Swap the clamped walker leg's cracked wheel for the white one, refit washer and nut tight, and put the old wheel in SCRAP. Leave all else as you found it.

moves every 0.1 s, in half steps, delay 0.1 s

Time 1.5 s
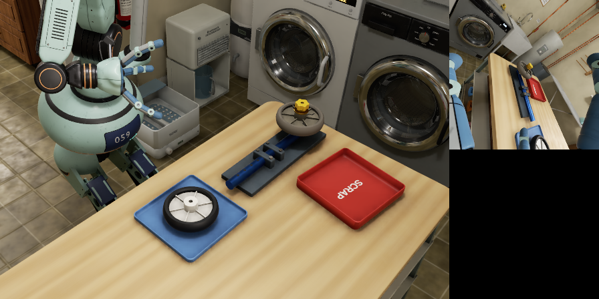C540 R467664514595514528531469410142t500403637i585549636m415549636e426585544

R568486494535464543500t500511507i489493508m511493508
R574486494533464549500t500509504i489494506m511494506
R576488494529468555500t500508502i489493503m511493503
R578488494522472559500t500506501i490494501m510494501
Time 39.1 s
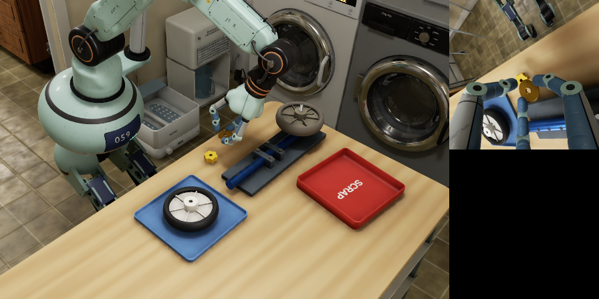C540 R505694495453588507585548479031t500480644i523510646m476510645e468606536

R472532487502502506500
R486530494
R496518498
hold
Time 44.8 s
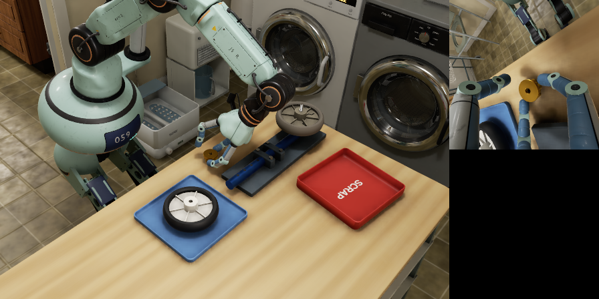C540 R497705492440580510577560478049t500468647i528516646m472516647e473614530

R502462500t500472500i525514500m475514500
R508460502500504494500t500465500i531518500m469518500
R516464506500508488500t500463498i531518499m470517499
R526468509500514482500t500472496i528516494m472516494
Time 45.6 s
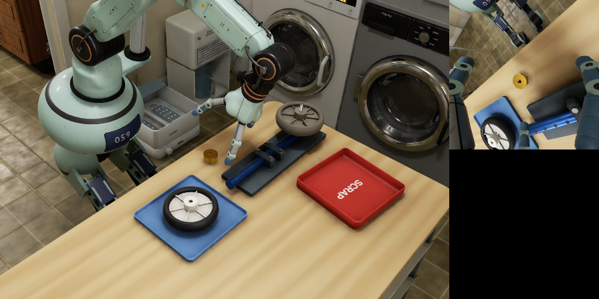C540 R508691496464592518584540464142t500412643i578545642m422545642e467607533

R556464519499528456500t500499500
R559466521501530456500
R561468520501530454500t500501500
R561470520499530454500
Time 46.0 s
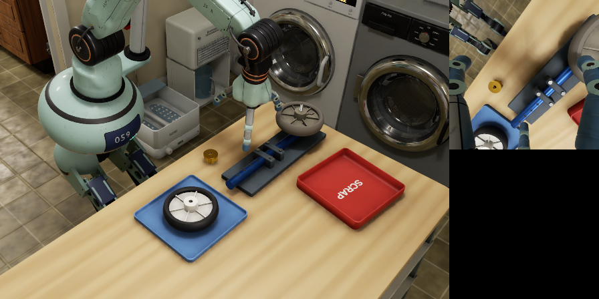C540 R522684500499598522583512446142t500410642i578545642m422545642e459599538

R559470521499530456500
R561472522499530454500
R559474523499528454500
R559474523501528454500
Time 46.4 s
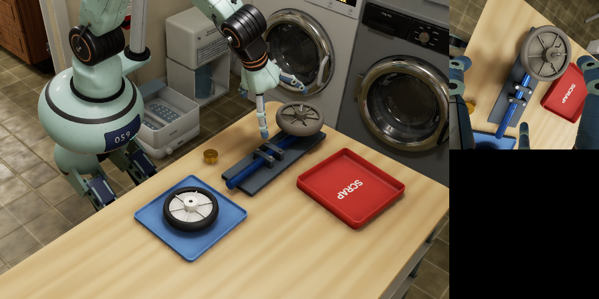C540 R536678505536592517569486429142t500410641i578545642m422545642e451592544

R561474522501530454500
R559478521499530456500
R555482521499528458500
R550486519499526462500
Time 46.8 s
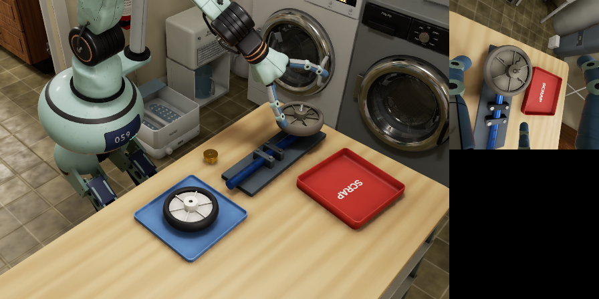C540 R551672509566575506544467417142t500410641i578545642m422545642e446588550

R542490517499522468500
R532500513497518474500
R524506511497514480500
R514506506
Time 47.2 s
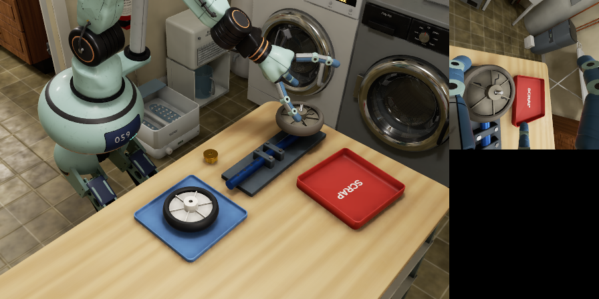C540 R560670512581558494522459412142t500410641i578545642m422545642e445587552

R504502502500502496500
hold
hold
R502520502
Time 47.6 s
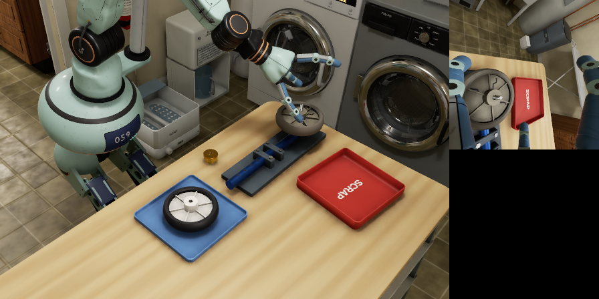C540 R561670513583555492519458411142t500410641i578545642m422545642e446588552

R502542504
R502548502
R500546502
R500538502
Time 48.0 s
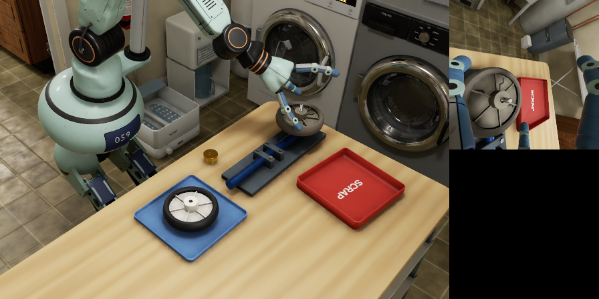C540 R561678513583555492519458411142t500410641i578545642m422545642e449589551

R500528500
R500514500
hold
hold
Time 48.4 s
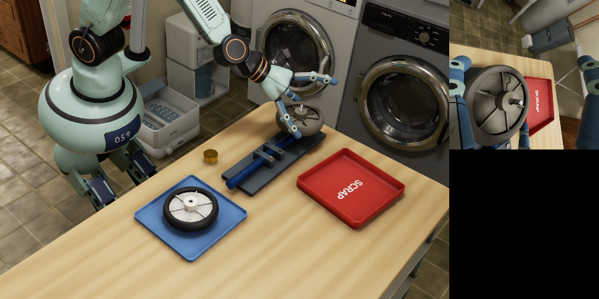C540 R562683513583555492519458411142t500410641i578545642m422545642e452591549

Rt500505503i495498503m506497504
Rt500511505i490495505m511494505
Ri490495504m511493504
Rt500508503i492495503m504498501
Rt500504501i488493501m496502499
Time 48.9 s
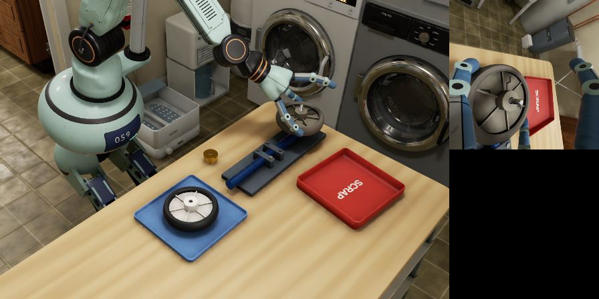C540 R561683513583555492519458411142t500420646i569540646m430541646e452591549

Rt500504500i489493500
Rt500505500i490494500
Rt500510500i496498500
Rt500499500i495497500
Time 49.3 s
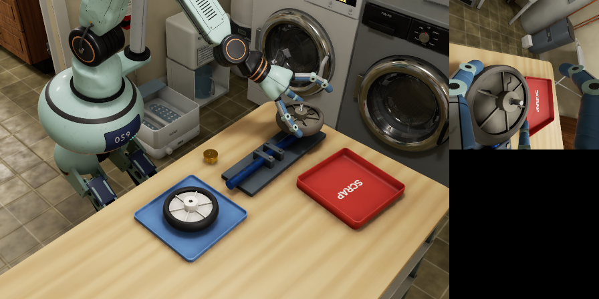C540 R562683513583555492519458411136t500425646i557533646m425544644e452591549

Rt500500501i495497501m507496503
Rt500506503i489493501m514491506
Rt500514504i483490501m520488507
Rt500515503i485491500
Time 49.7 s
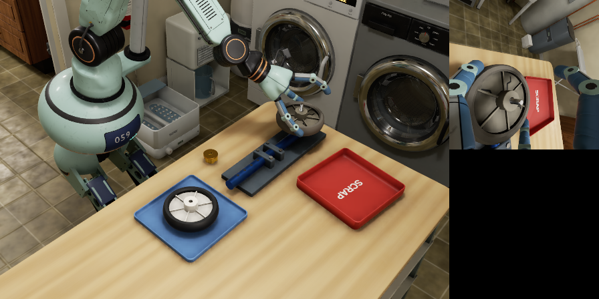C540 R561683513583555492519458411126t500425647i549528647m430542646e452591549

R500500500t500519501i486492498m518486505
Rt500520500i490495498m518484504
Rm517482504
Rm517480504
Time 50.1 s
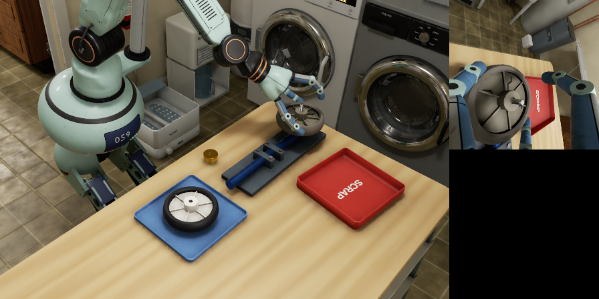C540 R561683513583555492519458411110t500428647i533519646m433544646e452591549

R500496498
R500480498t500518502i501500500m516479505
R500458498t500516502i503501501m513480505
R500440498t501514502i506503501m510482504
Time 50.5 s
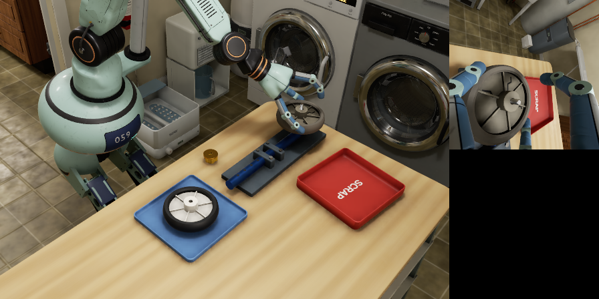C540 R561680513583555492519458411110t500428646i531518646m432543646e452591549

R502430498t501512502i508504501m508485504
R502430498t501511502i507504501m507487504
R502436496t501512502i504502500m509487504
R506454488500500500500t501516502i497499499m516485505
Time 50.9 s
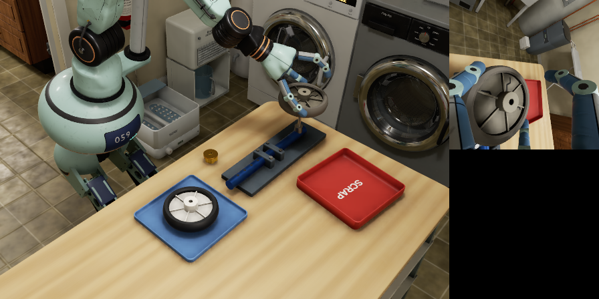C540 R562666513583555492519458411118t500427646i539522647m428541645e445587553

R511472478500502500500t501519502i492496498m521483506
R523496463500504500500t501519502i492496499m522482506
R531510447500504500500t501518502m520480506
R538524433500506500500t501518502m519478506
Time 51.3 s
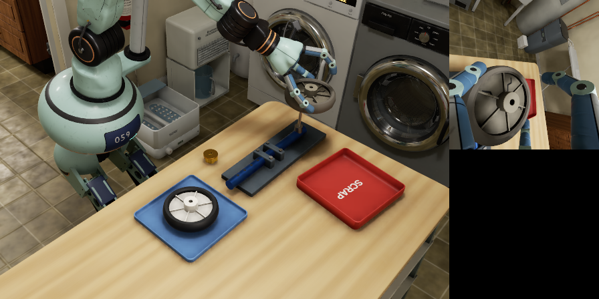C540 R565662507583555491518459411112t500429646i533519646m430544645e446588552

R546530425500508500500t501518502
R548536419498508500500t501517502i501500500m517479505
R548540419498508498500t501516502i503502500m514481505
R548544419500508498500t501514502i506503501m512483505
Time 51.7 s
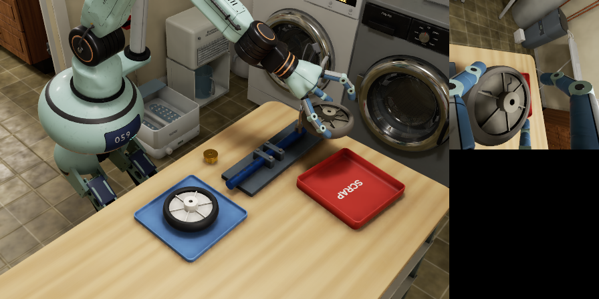C540 R575669490582556487514459410111t500428646i532518646m430543645e457596543

R548546421500510500500t501512502i507504501m510485505
R546548427498508500500t501512502i506503501m510486505
R540550433498508498500t501513502i501501500m513484505
R533552443t501517502i495497499m519481506
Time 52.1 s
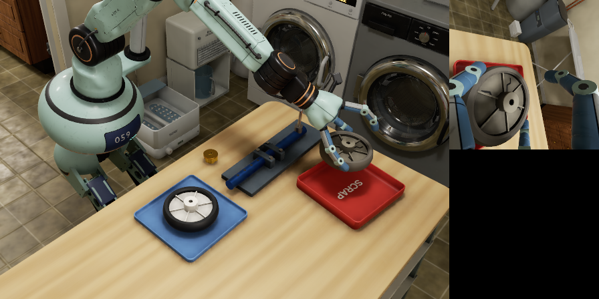C540 R585680473581556482509459409117t500428646i538522647m428542644e469609533

R525548457500504498500t501518502i493496499m521480506
R513540478500504500500t501519502i494496499
R506534490t501518502
R502520498t501518502i499499500
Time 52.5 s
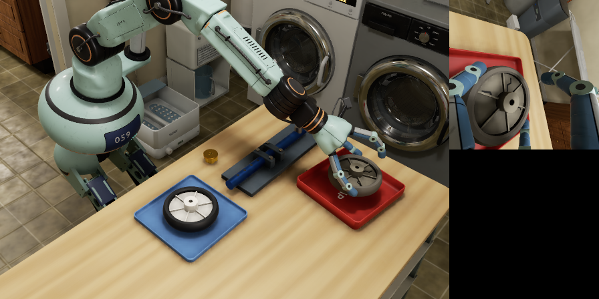C540 R590690466580556480506459409111t500429646i532519646m429543645e476620527

Rt501517502i501500500m518480506
Rt501516502i502502500m516481505
Rt501515502i504503501m513483505
Rt501513502i506504501m511485505
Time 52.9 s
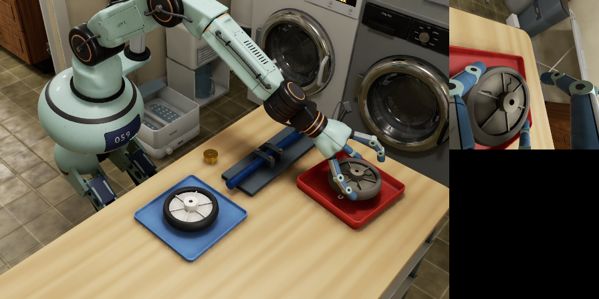C540 R590691465581556480506459409112t500428646i533519646m429543645e477621526

R498504502t501512502m511485505
R496508504498500500500t501513502
R496508506t501516502i497498500m517482506
R498508506498500498500t501518502i494496499m520480506
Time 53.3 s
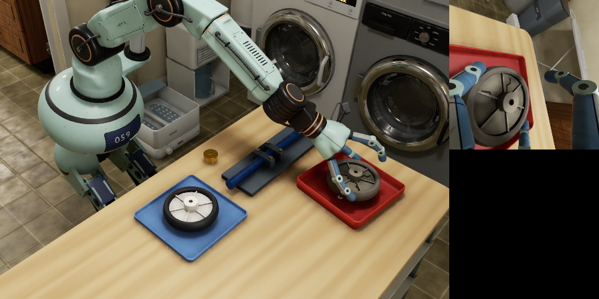C540 R590692466581555479506458409117t500428646i538522647m428542644e477621526

R498508504t501519502i494496499m521480506
R498508502t501519502
R500508500t501518502m520480506
R500510500t501517502i501500500m518480506
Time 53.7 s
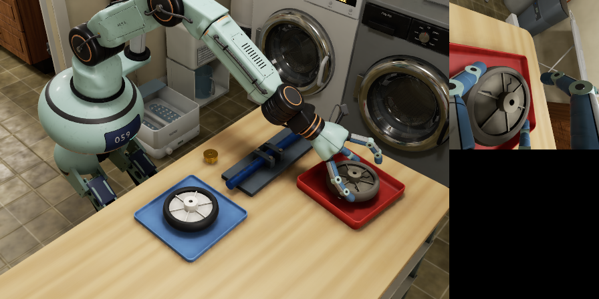C540 R589694466581554479505457410111t500429646i532518646m429543644e477621526

R500508500t501516502i502501500m516481505
R500504500t501515502i504503501m513483505
R498504502t501513502i505503501m511484505
R498506502t501513502i505503501m511485505
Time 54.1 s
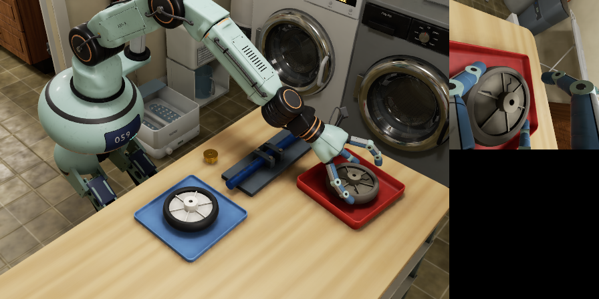C540 R590696466581554479505457410114t500428646i534520646m429543644e477622526

R500500500t501512502
Rt501512502i501501500m512484505
Rt501512502
hold
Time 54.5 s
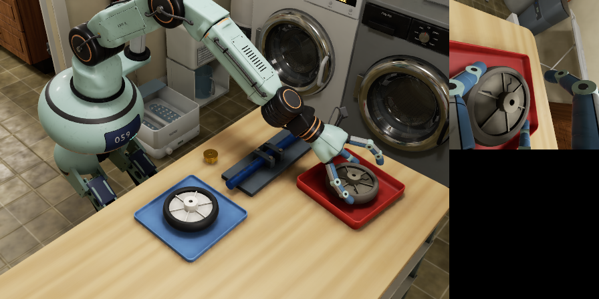C540 R589696467581555479505457410116t500429646i538522647m429543644e477622526

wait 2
Rt501509501m509491504
Rt500503500m502497501
Rt500499500i501501500m499501500
Rt500496500i503502500m497501500
Rt500495500i506504500m496502499
Rt500487499i526515500m487506491
Rt500480493i535520497m479510484
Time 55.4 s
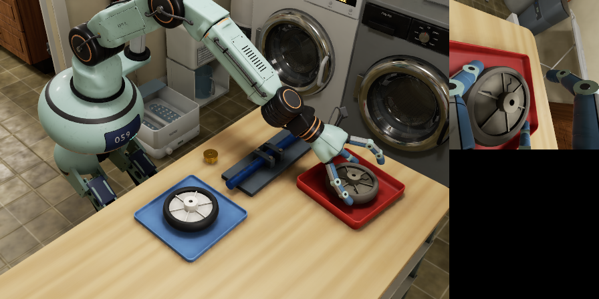C540 R589696466581555479505457410126t500424646i542525647m425546643e477622526

Rt500487496i531518495m486506490
Rm497501497
Rt500501500m507496505
Rm509495507
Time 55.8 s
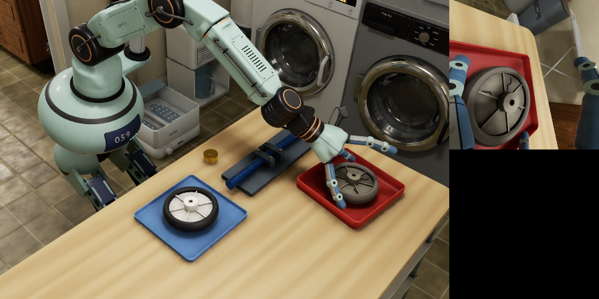C540 R589696467581555479505457410142t500408642i576544643m411552633e477622526

Rt500502500i501500499m509494507
Rm507495506
Rm505497504
R500496500m501500500
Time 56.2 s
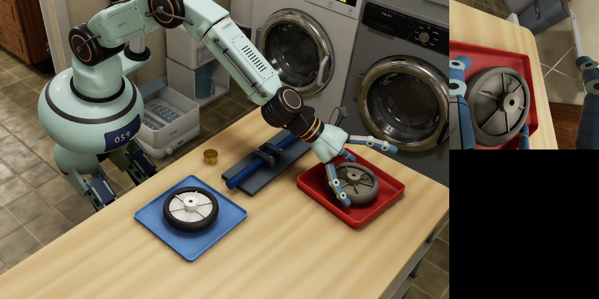C540 R589696467581554479505457410142t500410642i577545642m421545641e477622526

R500478500t500499500i501501499m501500500
R500460500
R492458498500502500500
R480466495500504500500i501500500
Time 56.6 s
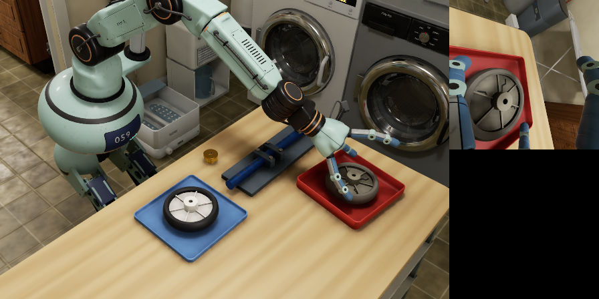C540 R589690467581555479505457410142t500409642i578545642m422545641e476620527

R458476487502506500500
R436482482502508502500
R415486476500512502500
R403488472500514502500
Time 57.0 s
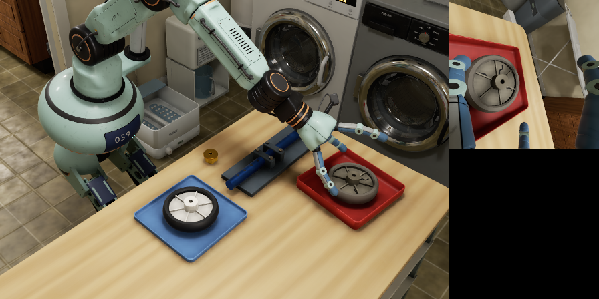C540 R578685463580555475500458409142t500409642i579545642m422545641e470613528

R393490471502516502500
R389490469502516502500
R387492467500518502500
R387494469500518502500
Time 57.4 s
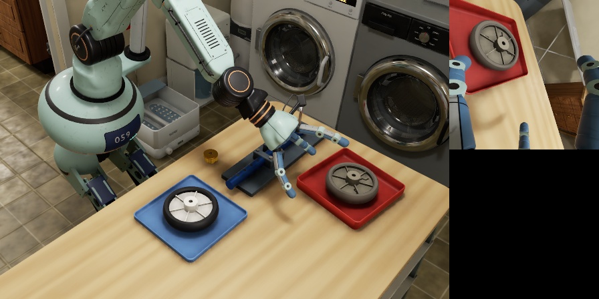C540 R555682456576555466490458410142t500409642i579545642m422545641e459603531

R385494469502518502500
R387494469502516502500
R389496467502516504500
R389498467502518504500
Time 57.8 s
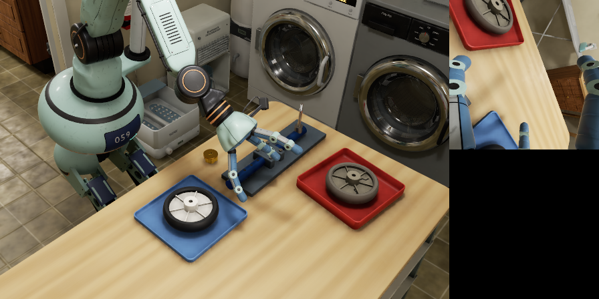C540 R530681449571556457478459411142t500409642i579545642m422545641e449595534

R391500469500518502500
R391500469500516502500
R403502472502514502500
R417504476502514502500
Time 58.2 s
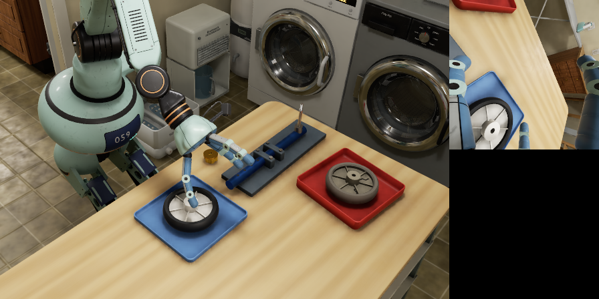C540 R509681443565557450469459414142t500409642i579545642m422545641e441591536

R435508480500512502500
R456512485500508502500
R476508493
R492502498
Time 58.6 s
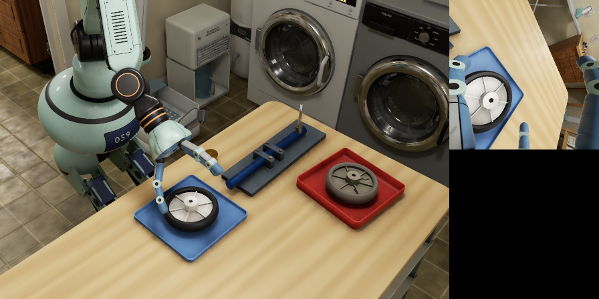C540 R493682438560558445463459417142t500409642i579545642m422545641e438591536

hold
hold
R502522506
R502542514
R502550510
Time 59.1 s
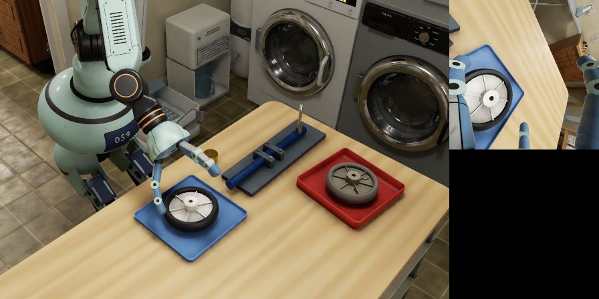C540 R493684438560558445463459417142t500409642i579545642m422545641e438591535

R500548504
R500542502
R500528500
R500514500
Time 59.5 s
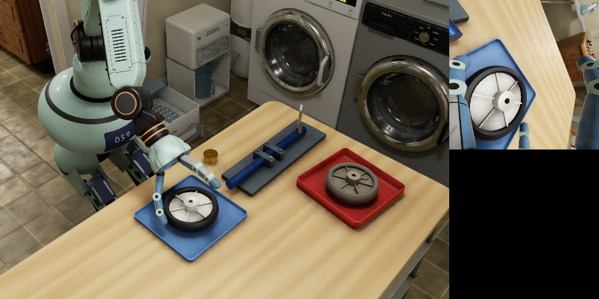C540 R493694439560558445462459417142t500409642i579545642m422545641e440594530

hold
hold
hold
Rt500513505i489494505m508495505
hold
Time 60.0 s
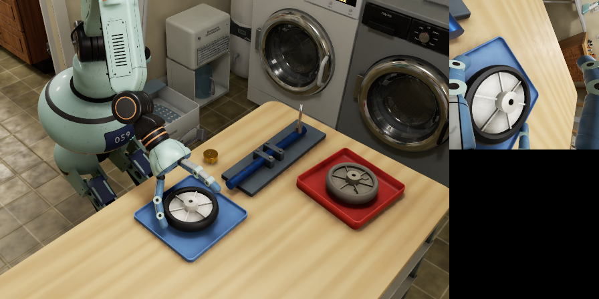C540 R493696439560558445462459417142t500409642i578545642m422545641e441595529

Rt500511504m508495505
Ri490494502m497502499
Rt500499500i488493501
Rt500490496
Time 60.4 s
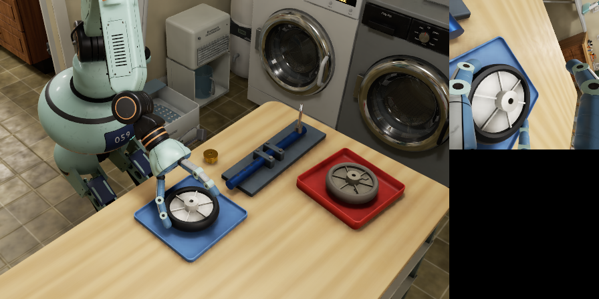C540 R493696439560558445462459417142t500421647i567539647m428542645e441595529

Ri491495499
Rt500506502i498499501m506496503
Rt500517505i492495502m515491506
Rt500516503i498499500m509494503
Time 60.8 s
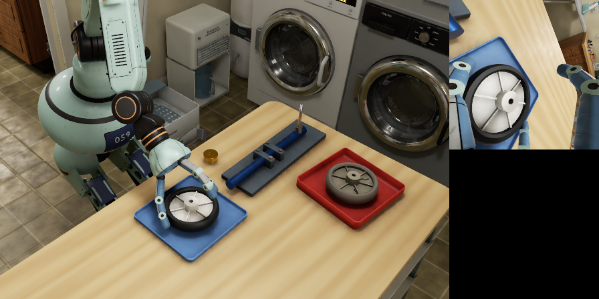C540 R493696439560558445462459417138t500418646i556532647m427542645e441595529

Rt500507500m497501499
Rt500499500i503502499m502497501
Rt500503502i495497500m513491505
Rt500509503i487493500m523487507
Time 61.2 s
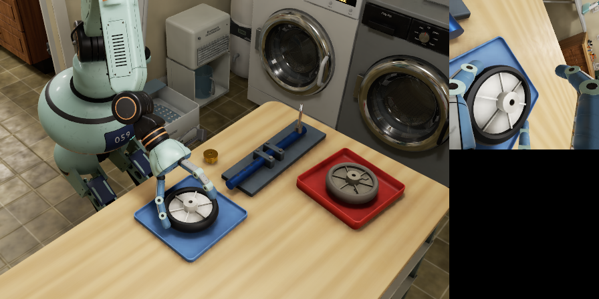C540 R493696439560558444462459417132t500423646i554531647m427543645e441595529

Rt500516503i483490500m523487506
Rt500517503m518486505
Rt500521502i490494499m517482503
Rt500519502m516479503
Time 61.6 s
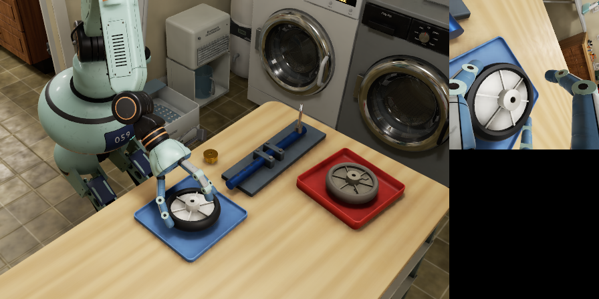C540 R493696439560558444462459417115t500424647i538522647m436545647e441595529

Rm516478503
hold
Rm517476505
R500490500
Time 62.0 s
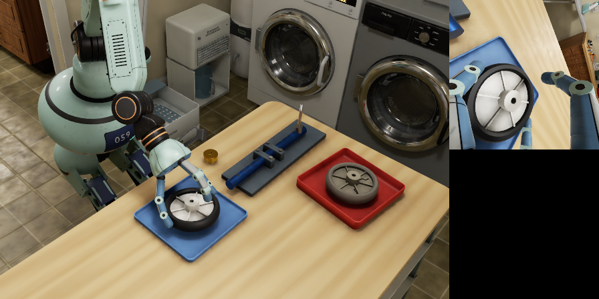C540 R493696439560558444462459417112t500426646i533519646m435545646e441595529

R500474500t500516502i502501500m516476504
R504464506500498500500t501515502i503502500m515478504
R512462514500496500500i504502500m514479504
R525466525500492500500t501515503
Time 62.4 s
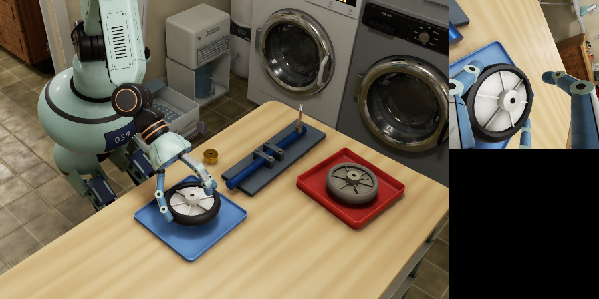C540 R494691440560558445463459416114t500425646i535520646m433543645e440593532

R537470537500490500500t501515503
R545470549500488500500t501517503i498499500m518478505
R556466561500484500500t501518503m519478505
R562464566500482500500t501518503i497498500
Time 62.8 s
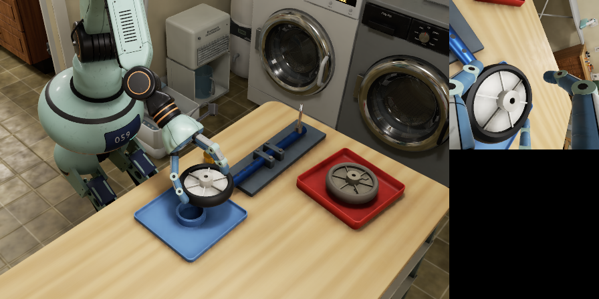C540 R503684450565558450470459414115t500425646i536521646m432542645e439590539

R564466566500482500500t501518503
R566468568500480500500t501518503m519477505
R568466570502480500500
R566466570502480500500
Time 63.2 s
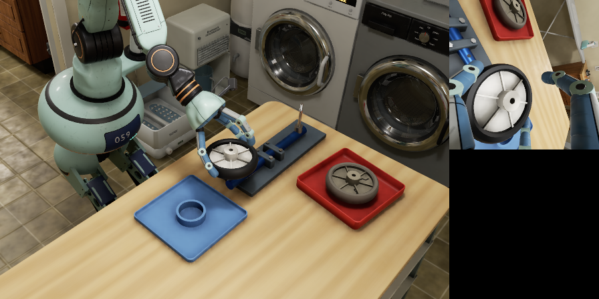C540 R517677465571558459482459411114t500425646i534519646m432542645e438586547

R566468568500480498500t501518503i500501500m518478505
R566470568500482498500
R568470570500482500500t501517503i501501500m517479505
R568470570500480500500
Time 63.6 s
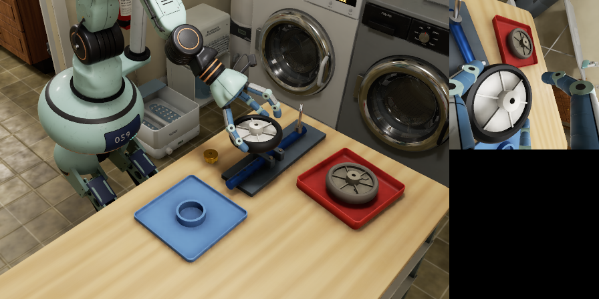C540 R532670481576558469495459409114t500425646i534520646m432542645e437585553

R566472568500480500500
R566472570502480500500
R568472570502480500500t501518503m517478505
R566476566500482500500
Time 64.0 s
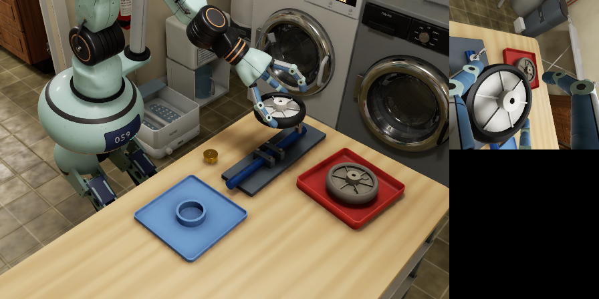C540 R546664497579558481508459409114t500425646i535520646m432542645e437584555

R560480560500484498500t501518503i499499500m518477505
R551484555500484498500
R543488547500486500500
R531502531502490500500
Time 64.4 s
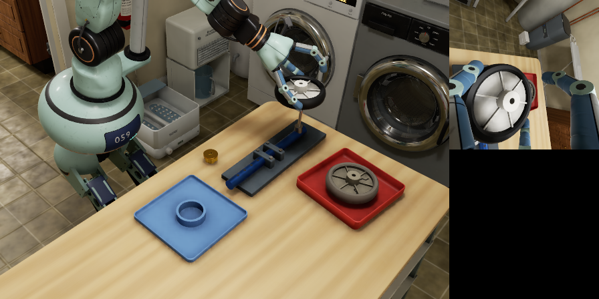C540 R559660510581558490519459411114t500425646i534520646m431542645e441585555

R514518516
R504520506t501518503i501500500m517478505
hold
Rt501517503i501501500
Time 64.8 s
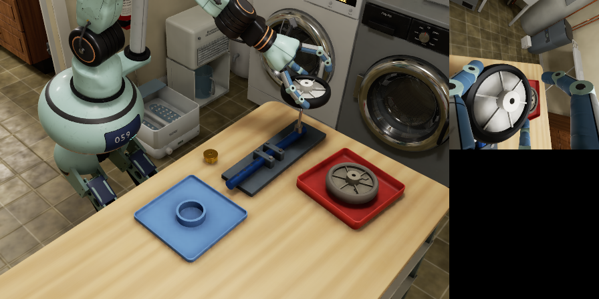C540 R562663513581558493521460411114t500425646i534519646m431542645e443586554

hold
Rt501518503
R500500500500500502500t501518503i499500500m519478505
R500500500500500506500
R498502498
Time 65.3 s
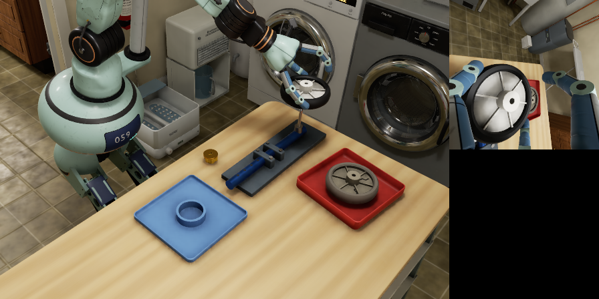C540 R562663513580559493522460411115t500425646i534520646m431542645e444586554

R498506498
R500510500
R500510500500500502500
R500510500
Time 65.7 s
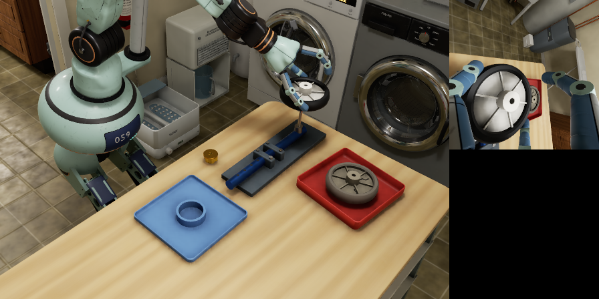C540 R562664513580560493522460411114t500425646i534520646m431542645e444587554

R498510500
R498512500
R500512500t501518503i501500500m518479505
R500512500
